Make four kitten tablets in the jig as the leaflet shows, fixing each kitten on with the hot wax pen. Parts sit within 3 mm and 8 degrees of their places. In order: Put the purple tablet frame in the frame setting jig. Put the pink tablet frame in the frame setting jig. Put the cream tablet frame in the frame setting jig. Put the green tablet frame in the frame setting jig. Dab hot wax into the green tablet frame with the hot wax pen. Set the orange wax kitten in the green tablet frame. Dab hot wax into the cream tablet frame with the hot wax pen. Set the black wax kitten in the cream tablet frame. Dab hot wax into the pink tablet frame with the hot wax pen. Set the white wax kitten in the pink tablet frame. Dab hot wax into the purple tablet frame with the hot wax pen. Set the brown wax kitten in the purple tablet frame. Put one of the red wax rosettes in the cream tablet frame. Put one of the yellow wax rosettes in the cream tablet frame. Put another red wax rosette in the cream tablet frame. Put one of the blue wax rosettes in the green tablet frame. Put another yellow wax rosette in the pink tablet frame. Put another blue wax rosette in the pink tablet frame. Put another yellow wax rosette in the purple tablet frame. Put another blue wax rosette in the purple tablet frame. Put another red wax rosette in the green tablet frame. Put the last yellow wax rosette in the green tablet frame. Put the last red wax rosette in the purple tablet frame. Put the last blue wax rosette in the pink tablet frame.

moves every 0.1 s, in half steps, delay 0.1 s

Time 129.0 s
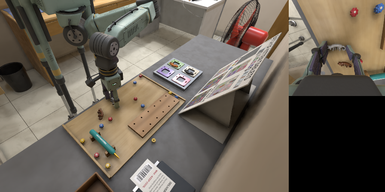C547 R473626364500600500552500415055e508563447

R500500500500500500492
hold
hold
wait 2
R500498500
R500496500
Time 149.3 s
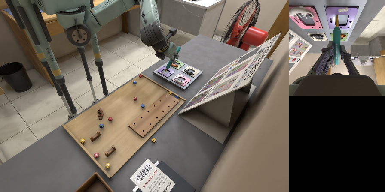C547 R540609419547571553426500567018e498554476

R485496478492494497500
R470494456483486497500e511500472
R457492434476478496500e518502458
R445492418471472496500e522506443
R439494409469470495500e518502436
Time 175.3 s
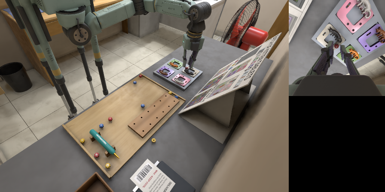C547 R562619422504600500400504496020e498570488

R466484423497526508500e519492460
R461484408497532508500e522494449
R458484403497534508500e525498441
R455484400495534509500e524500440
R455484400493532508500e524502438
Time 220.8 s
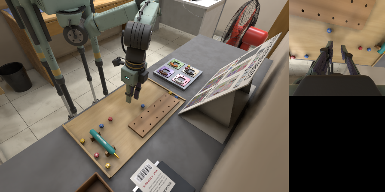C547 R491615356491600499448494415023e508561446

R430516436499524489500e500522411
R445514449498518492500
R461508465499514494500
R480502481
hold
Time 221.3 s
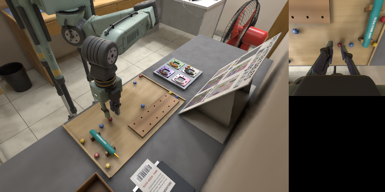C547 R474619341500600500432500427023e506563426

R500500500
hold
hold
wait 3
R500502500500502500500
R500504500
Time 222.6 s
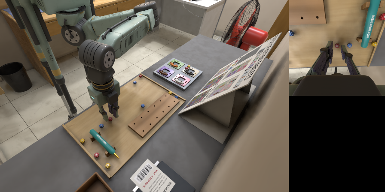C547 R473621340500600500430500429023e507564425

R502516499
hold
R499506498
hold
hold
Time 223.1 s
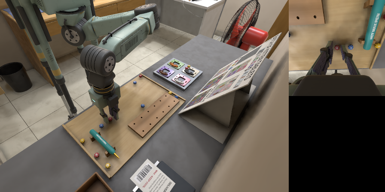C547 R473624340500600500430500429023e507566424

R500498500500500500488
hold
hold
hold
R500500500500500500495
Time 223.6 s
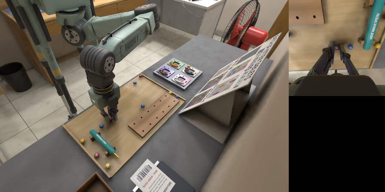C547 R473624340500600500430500429014e507566424

hold
hold
hold
R500496500
R500492500
R501488502
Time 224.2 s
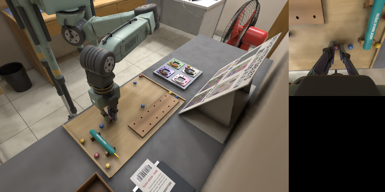C547 R473624340500600500430500429014e507566424

R508488507
R518488516e501488520
R537486531
R555482547502502499500
R570482560
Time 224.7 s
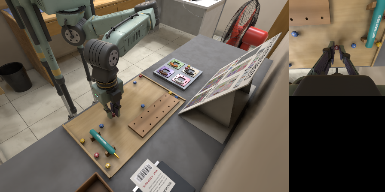C547 R477621344500600500429500429014e508564429

R576484566502502499500e505500580
R582484570e500498584
R582484570502502499500e498502579
R583486571502502499500e496506575
R583488571502502499500e493506570
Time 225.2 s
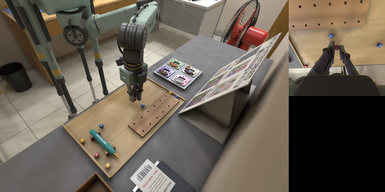C547 R498616361500600500428500430014e509565450

R582490570501502497500e492508566
R583492571501502497500e489508561
R583494571502502499500e488508554
R584496571502502499500e488510550
R582498570e489512543
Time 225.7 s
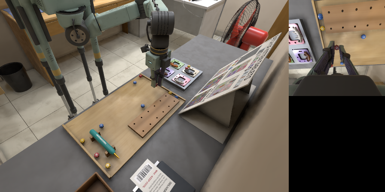C547 R520613380501600501427501432014e506567468

R582502570501502497500e488510541
R583504571501502497500e489508536
R582504570e490508529
R582506570502502499500e491510524
R582508570e493508519
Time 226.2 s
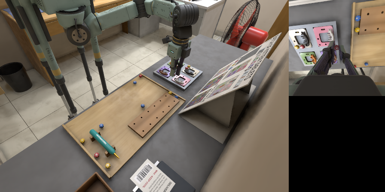C547 R542614399502600501426502433014e503570478

R583510571501502497500e496510515
R580512566503502496500e496510511
R574512562503502496500e500508504
R567510557501502497500e504508498
R548508539e500502500
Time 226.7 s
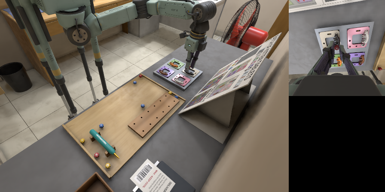C547 R564616417502600503424503435014e503573481

R532506525e503504496
R513502509e503500496
hold
hold
hold
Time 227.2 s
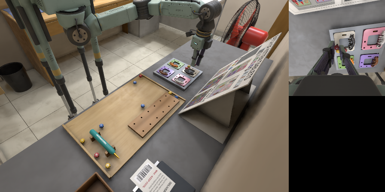C547 R571618424503600503424504435014e503574481

hold
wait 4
R500502500500502500500
R500506500500504500500
R500510500500506500500
R500514500500506500500
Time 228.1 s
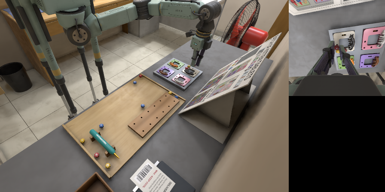C547 R571618423503600502423504437014e503574481

R500514500500506500500
R499514498
R499512498
R500510500
R500508500
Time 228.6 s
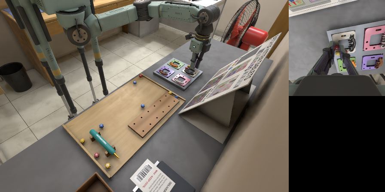C547 R571622423503600503421504439014e503576482

R500506500
R500502500
hold
hold
R500500500500500500510
R500500500500500500506
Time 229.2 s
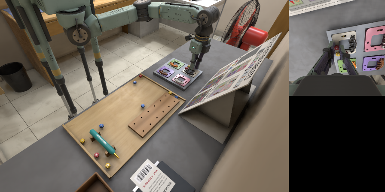C547 R571623423503600502421504439014e503577482

hold
hold
R500498500
R500496500
R500490500
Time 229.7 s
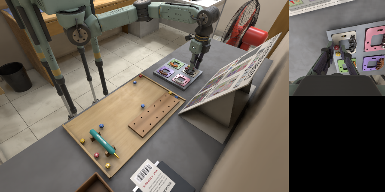C547 R571623423503600502421504439020e503577482

R500484500
R495480498500502500500
R487480495
R468480489500506500504
R443480478500510500500e487484519
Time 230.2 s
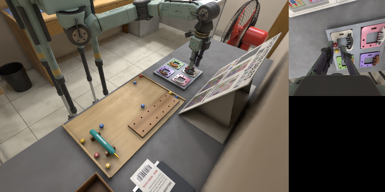C547 R569618423503600502420504440020e503575482

R423480468501512502500e484484523
R409482463499514503500e483482524
R402486462499516503500e479466521
R400488461499518503500e479462517
R399492460500518504500e487478510
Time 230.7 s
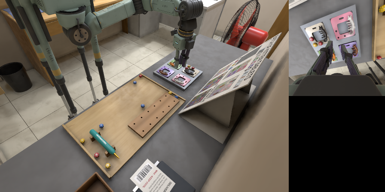C547 R546614414503600502413504451024e498570488

R399498460500516504500e493492508
R400502461497516504500e497500504
R397506460497518504500
R400512461500518504500e506500493
R398518458500518504500e508496485
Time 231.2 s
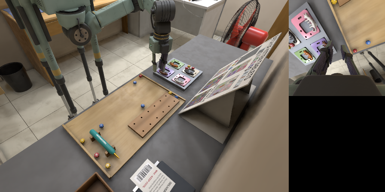C547 R519614404502600501406502466024e496566490

R403518460499516503500e511498481
R410518465497514504500e512502479
R430516474497512504500e509500482
R453512480499508503500e510502484
R474506488
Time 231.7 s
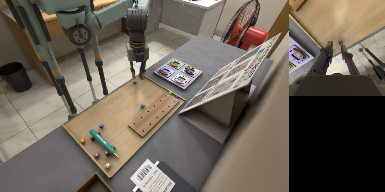C547 R497618395501600500402501478024e498565485

hold
hold
hold
hold
R500500500500502500500
hold
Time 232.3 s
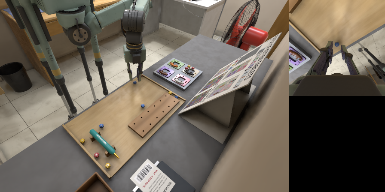C547 R495619394500600500402500479024e499566484

hold
R500500500500500500497
R500502500500500500497
R499506498
R499510498500502500500
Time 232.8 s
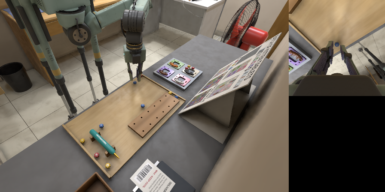C547 R495619394500600500402500480021e499566484

R500514500
R500518500
R500518500
R502516499
R500510500
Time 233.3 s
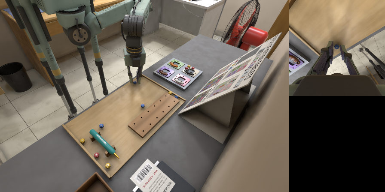C547 R495623394500600500402500480021e500568484

R500504500
R500502500
R500500500500500500490
hold
R500500500
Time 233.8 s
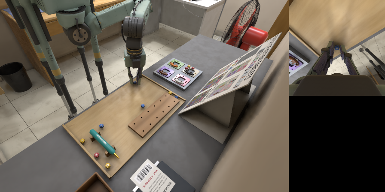C547 R495624394500600500402500480017e500569484

hold
hold
R500500500500500500495
hold
hold
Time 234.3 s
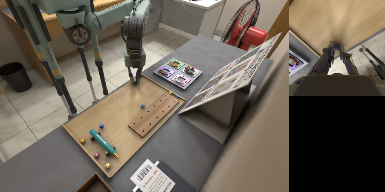C547 R495624394500600500402500480014e500569484

R500498500
R500496500
R500492500
R501488502
R507486506500492500500
R515486513500482500500e487486515
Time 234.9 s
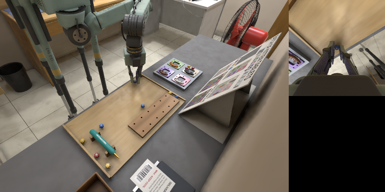C547 R495622394500600500402500480014e500568484

R530482526501464502500e479480526
R542480538501448502500e473480533
R550482545500436500500e469480537
R555484551502428499500e467480538
R557484550503428501500e469478532
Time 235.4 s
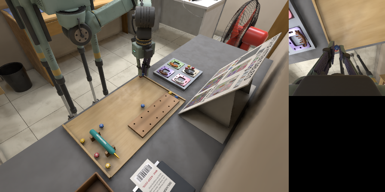C547 R505618403499600500420500440014e494564491

R557486550503430501500e469476528
R557490550502428499500e471478523
R557492550502428499500e476486520
R558494552504428498500e489510519
R558498552504428498500e493516517
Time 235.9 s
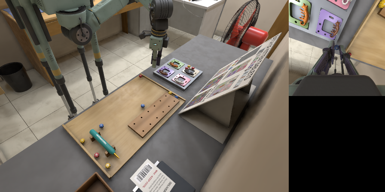C547 R520614416498600501474501403014e487559498

R557502550504428498500e489502514
R557502550502430499500e486488509
R557504550502428499500e487486506
R554506549504430498500e492490502
R554508548504432498500
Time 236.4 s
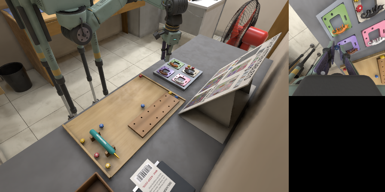C547 R536615430497600502539503408014e484559502

R549508543504440498500e506518504
R535510532502456499500e509526505
R523510520502472499500e504516505
R511504510502486499500
hold
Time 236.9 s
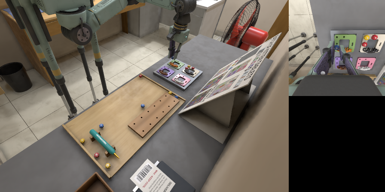C547 R545617439497600503574504433014e485562502

hold
hold
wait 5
R500504500
R500508500
R498512501
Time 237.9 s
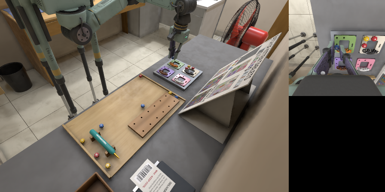C547 R546618439497600503574504433014e485562502

R498514501
R500516500
R500514500
R500512500
R500510500
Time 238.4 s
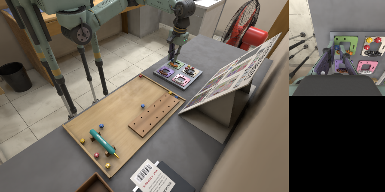C547 R545621439497600503574504433014e485564503

R500508500
hold
R500502500
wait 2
R500500500500500500510
R500500500500500500506
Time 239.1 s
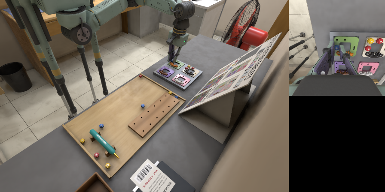C547 R545623439497600503574504433014e485565503

hold
hold
hold
R500496500
R500490500
R500484500
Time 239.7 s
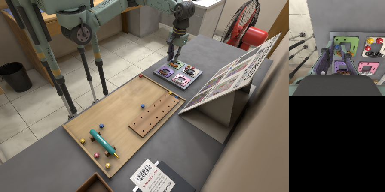C547 R545622439497600503574504433020e485565503

R500482496500504500500
R498480487500510500500
R495482467500524500504
R491482444497542499500e520494473
R486484425497556499500e528496465
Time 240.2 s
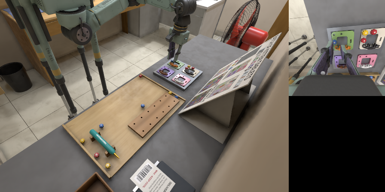C547 R545617434497600503565504424023e487564501

R484486415498564501500e535502457
R486490409498570501500e540508450
R487492407496572500500e540510445
R485496408496570500500e538510444
R484502406497572499500e538514440
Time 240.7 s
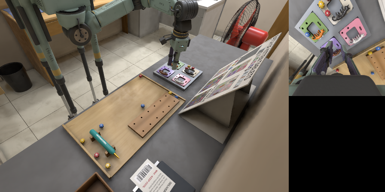C547 R541614411498600501509502400024e496564489

R484508406497572499500e538518435
R486512409497570499500e533518435
R484514410497568499500e529514435
R485516416497564499500
R487514431497554499500
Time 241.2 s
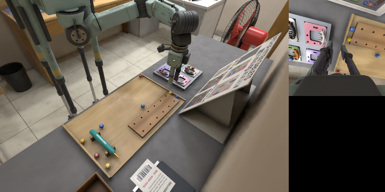C547 R536617386499600501446500416024e505568472

R495510456499534498500
R497506475499520498500
hold
hold
hold
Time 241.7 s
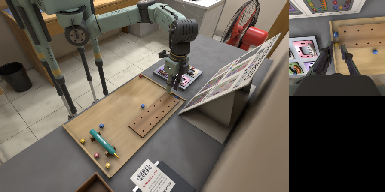C547 R535619377500600500428500431024e509571463

hold
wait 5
R500500500500502500497
R500500500500506500500
R500502500500510500500
R502504499500514500500
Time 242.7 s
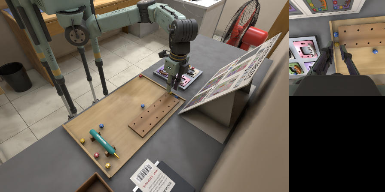C547 R535619377500600500427500432021e508571463

R502508499500514500500
R500510500500510500500
R500514500500506500500
R500518500
R500518500e500500500
